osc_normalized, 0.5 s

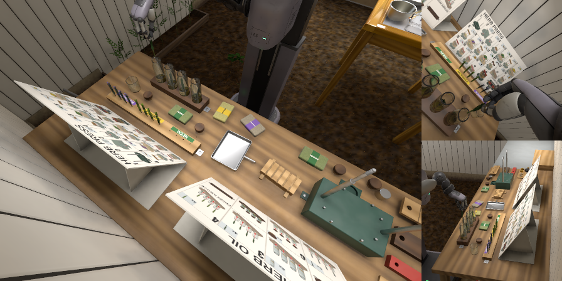R 461 -253 231, 0 1 -100, 100 0 0, 2, tips 13 33 104, 20 48 106, 5 46 105, -8 35 50. Base. Camera 863 277 652, -40 -28 -87, -58 82 0

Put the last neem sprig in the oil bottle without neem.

[0.001, -0.002, -0.046, 0.000, 0.000, 0.000, 1.00, 0.000, 0.000, 0.000, 0.000, 0.000, 0.000, 0.000, 0.000, 0.000, 0.000, 0.000, 0.000, 0.000, 0.000, 0.000]
